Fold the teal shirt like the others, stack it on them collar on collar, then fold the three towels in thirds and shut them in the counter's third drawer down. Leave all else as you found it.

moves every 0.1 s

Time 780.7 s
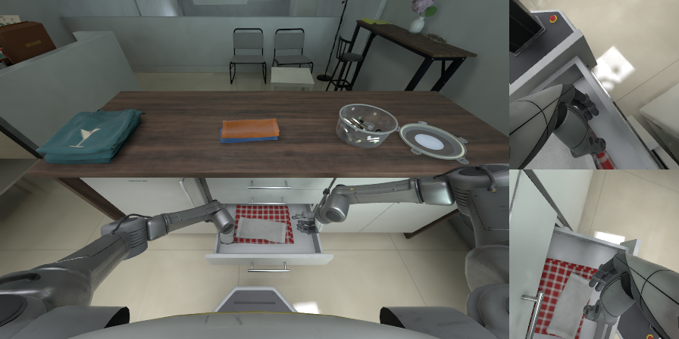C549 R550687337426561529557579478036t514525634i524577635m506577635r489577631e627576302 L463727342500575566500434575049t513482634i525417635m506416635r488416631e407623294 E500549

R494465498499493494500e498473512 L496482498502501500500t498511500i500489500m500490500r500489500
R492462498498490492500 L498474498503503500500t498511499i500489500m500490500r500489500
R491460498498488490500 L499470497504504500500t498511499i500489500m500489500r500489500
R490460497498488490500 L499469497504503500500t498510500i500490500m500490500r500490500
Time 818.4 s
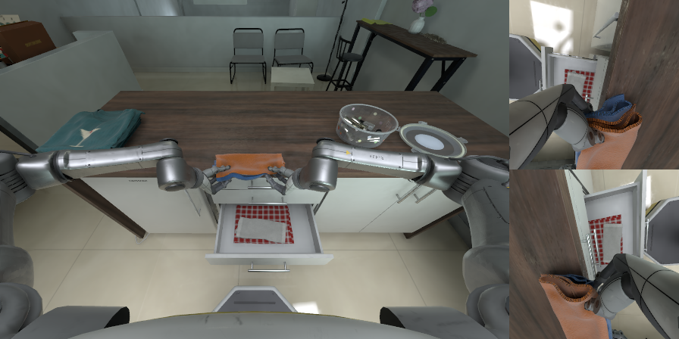C549 R517626357432522570515598484006t516534635i526556636m501556636r489550631e625575305 L473628359568522570515402515009t515470635i526446636m506444637r489447631e368567301 E500549

R501501485t506545478 Lt507451477
R500501485t506545478 Lt507450477
R500501485t506545478 Lt507450477
R500500485t506545478e502500498 Lt507450477
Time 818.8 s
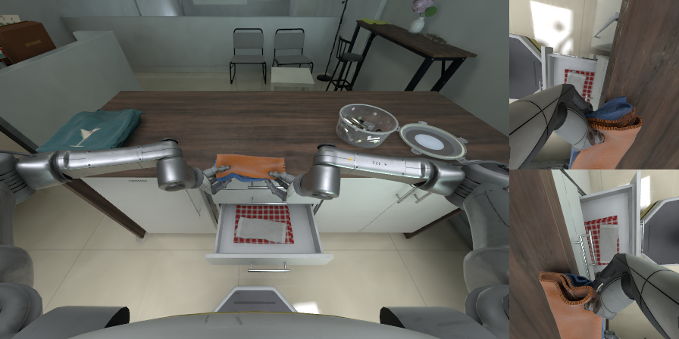C549 R517627352432522570515598484006t516534635i526556636m501556636r489550631e626577303 L473628359568522570515402515009t515470635i526446636m506444637r489447631e368567301 E500549

R501500488t506545478 Lt507451477
Rt506545478 Lt507451477
R501500497t506545478 Lt507450477
Rt506545478 Lt507450477
Rt506545478 Lt507450477
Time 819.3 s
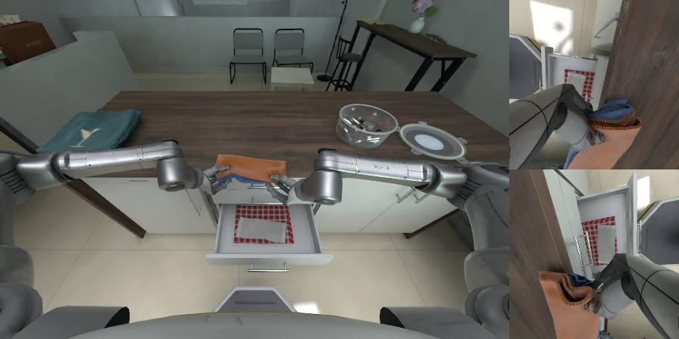C549 R517628348432522570515598484006t516534635i526556636m501556636r489550631e627577303 L473628359568522570515402515009t515470635i526446636m506444637r489447631e368567301 E500549

Rt506545478 Lt507450477
Rt506545478 Lt507450477
R500499497t506545478 L500499497t507450477
R502498492498499498500t506545478 L501499492499500501500t507451477
R503497488497499497500t506545478 L503499488t507451477
R503496487497499497500t506545478 L504499487498500502500t507451477e503499504
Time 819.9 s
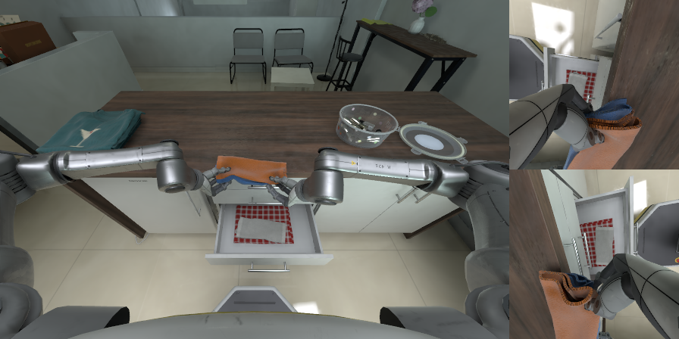C549 R518627345432525569517597482006t516534635i526556636m501556636r489550631e627576303 L473628357568523570516403516009t515470635i526446636m506444637r489447631e368567301 E500549

R503497487497499497500t506545478 L503500487t507451477e503498504
R503496487497499497500t506545478 L503500487498500502500t507451477
R503497487497499496500t506545478 L503500487498500502500t507451477
R503498489497499496500t506545478 L504501487498499502500t507451477
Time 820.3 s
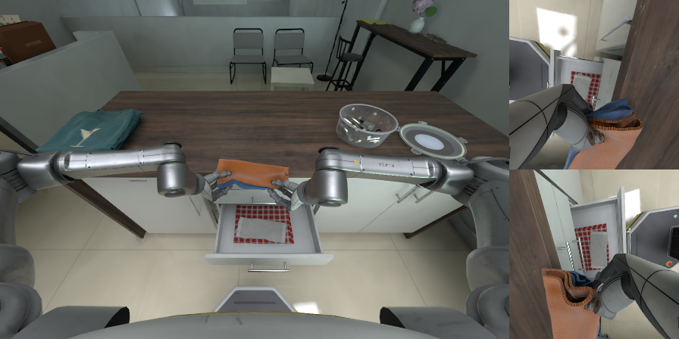C549 R519626340433531567522595478006t516534635i526556636m501556637r489550631e627574304 L474628351567527569519404519009t515470635i526446636m506444637r489447631e369567302 E500549

R503499489496498496500t506545478i491472486 L504502486497500502500t507451477
R504499489496498496500t506545478 L504502486497500502500t507451477
R503499489496499495500t506545478 L503502487497500503500t507451477
R503499489496499495500t506545478m504484492 L503503487497500503500t507451477
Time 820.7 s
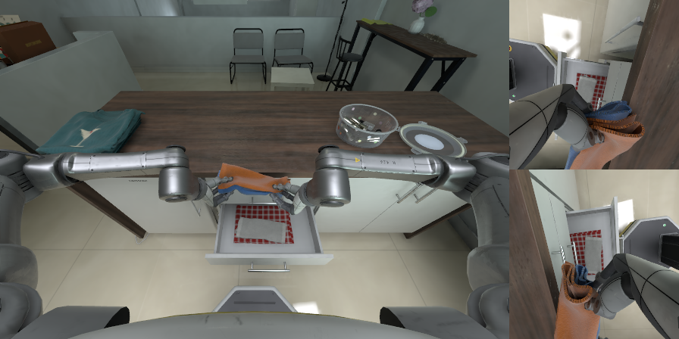C549 R520626336434539564528592473006t516534635i526556636m501556637r489550631e626572305 L476630346566531568522405522009t515470635i526445636m506444638r489447631e370568304 E500549

R502499490496499496500t506545478 L503502489497500502500t507451477
R502500494498499498500t506545478 L502501493t507451477
Rt506545478m500482491 Lt507451477
R500499499t506545478 Lt507451477
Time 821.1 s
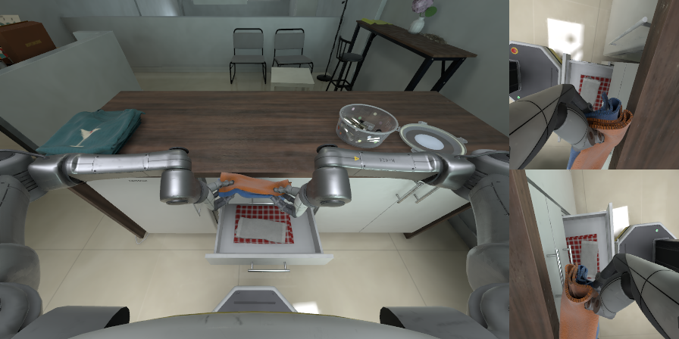C549 R521627333434544561532590470005t516535635i526556636m506557638r489551631e626571306 L477631343566534567524406524009t515470635i526445636m506444638r489447632e371569304 E500549

Rt506545477m499482490 Lt507451477
Rt506546477 Lt507451477
Rt506546477 Lt507451477
Rt506546477 Lt507451477
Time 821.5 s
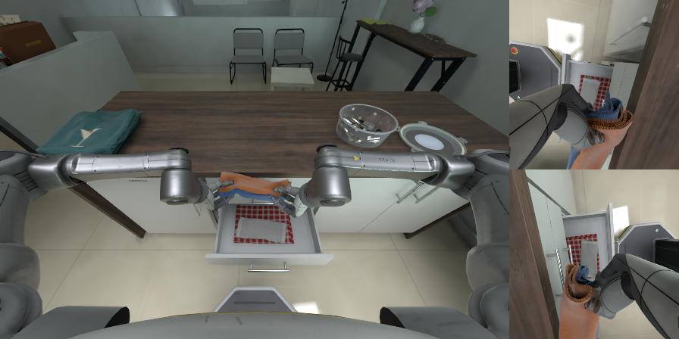C549 R521627333434544562532590470005t516535635i527556636m506557638r489551631e626571306 L477631343566534567524406524009t515470635i526445636m506444638r489447632e371569304 E500549

Rt506546477 Lt507451477
Rt506546477 Lt507451477
Rt506546477 Lt507451477
Rt506546477 Lt507451477
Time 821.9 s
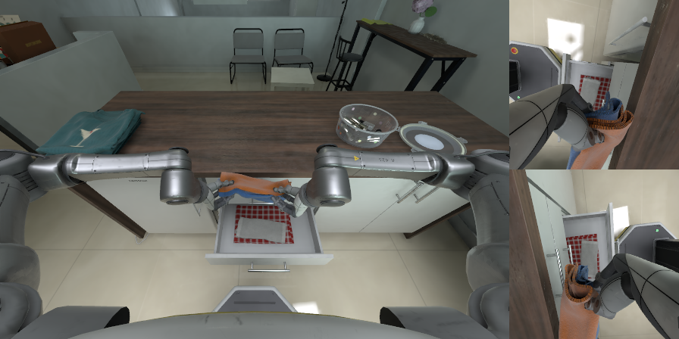C549 R521627333434543562532590470005t516535635i527556636m506557638r489551631e626571306 L477631343566534567524406524009t515470635i526445636m506444638r489447632e371569304 E500549

Rt506546477 Lt507451477
Rt506546477 Lt507451477
Rt506546477 Lt507451477
Rt506546477 Lt507451477
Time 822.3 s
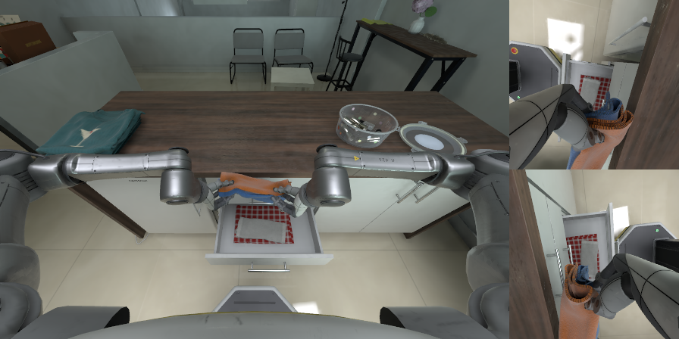C549 R521627333434543562532590470005t516535635i527556636m506557638r489551631e626571306 L477631343566534567524406524009t515470635i526445636m506444638r489447632e371569304 E500549

Rt506546477 Lt507451477
Rt506546477 Lt507451477
Rt506546477 Lt507451477
Rt506546477 Lt507451477
Rt506546477 Lt507451477
Rt506546477 Lt507451477
Rt506546477 Lt507451477
Rt506546477 Lt507451477
Rt506546477 Lt507451477
Rt506546477 Lt507451477
Rt506546477 Lt507451477
Rt506546477 Lt507451477
Rt506546477 Lt507451477
Rt506546477 Lt507451477
Rt506546477 Lt507451477
Rt506546477 Lt507451477
Rt506546477 Lt507451477
Rt506546477 Lt507451477
Rt506546477 Lt507451477
Rt506546477 Lt507451477
Rt506546477 Lt507451477
Rt506546477 Lt507451477
R504509499t506546477 L504509498499500501500t507451477
R508522498499499499500t506546477e505506493 L509523497498500502500t507451477
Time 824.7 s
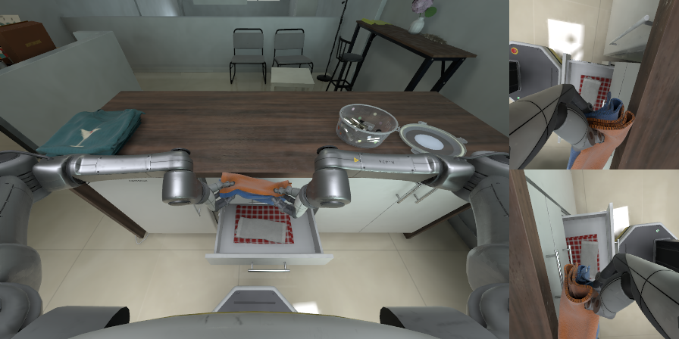C549 R522629333434544561532590470005t516535635i527556636m506557638r489551631e627571305 L478633343565535567524406525009t515470635i526445636m506444638r489447632e372570305 E500549

R512531498t506546477e506508490 L512532497498499502500t507451477
R513533498499499498500t506546477e506511489 L512534497498499502500t507451477
R512532497499499498500t506546477e505513489 L512533497498500503500t507451477
R512532497499499498500t506546477e505513489 L511533496497500503500t507451477
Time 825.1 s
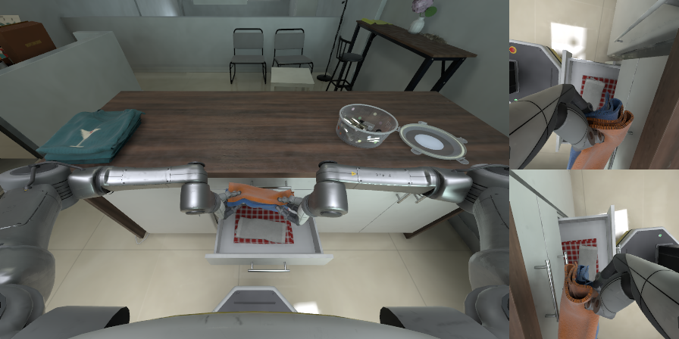C549 R526642333434546560534589469005t516535635i527556636m506557638r489551631e629576301 L482646342564538566527408527009t515469635i526445636m506444638r489447632e379581307 E500549

R510534498498499499500t506546477e502514491 L509534497t507451477
R507536499498499499500t506546477e498516494 L507537498498500502500t507451477
R504537499499500498500t506546477e495519496 L505539499t507451477
R504538499499500498500t506546477e494518497 L503539499498500501500t507451477
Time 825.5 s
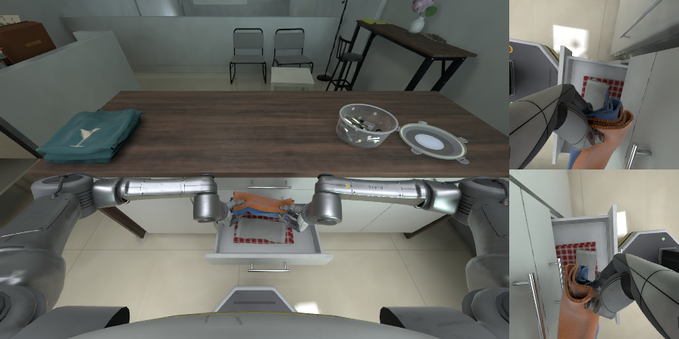C549 R529657333434548558536588468005t516535635i527556636m506557638r489551631e629583297 L486662342563542565529409529009t515469635i526445636m506444638r489447632e384591307 E500549

R504538500499499498500t506545477 L503539499t507451477
R504538500499499498500t506545478 L504539499499500502500t507451477e515519499
R505538500t506545478 L504539499499500502500t507451477e516518500
R505538500499500498500t506545478 L504538500498500502500t507451477
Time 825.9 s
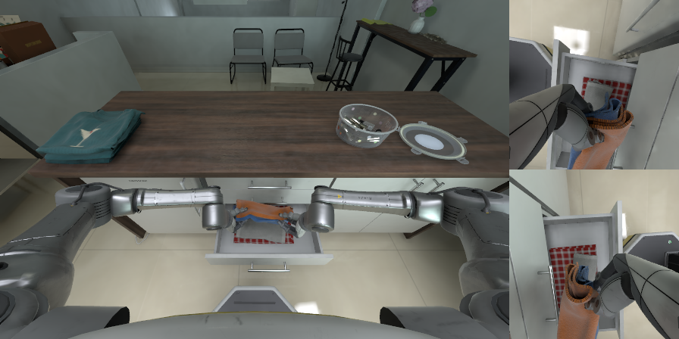C549 R531676333435550557538586467005t516535635i527556636m506557638r489551631e626590296 L488682342563544564531410531009t515469635i526445636m506443638r489447632e390599306 E500549

R505538499498499498500t506545478 L504538499t507451477
R504538500t506545478 L504538499498499501500t507451477
R504538500499500498500t506545478e488516500 L503539499t507452477m499518490
R504537500499500498500t506545478e487515502 L503539499499500502500t507452477
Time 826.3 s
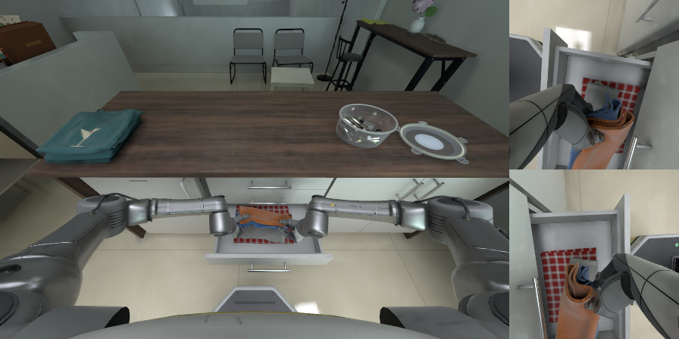C549 R533691334435553555540585466005t516535635i527556636m506557638r489551631e622598294 L489696342562545564531411533009t515469635i526445636m507443638r489447632e396608303 E500549

R503532508499499498500t506545478 L502532507499500502500t507451477
R502524519499499498500t506545478 L501524518498500502500t507451477
R500519526498499498500t506545478 L500519525498500502500t507451477m496518490e522497515
R500517528498499498500t506545478 L499518526498500502500t507451477
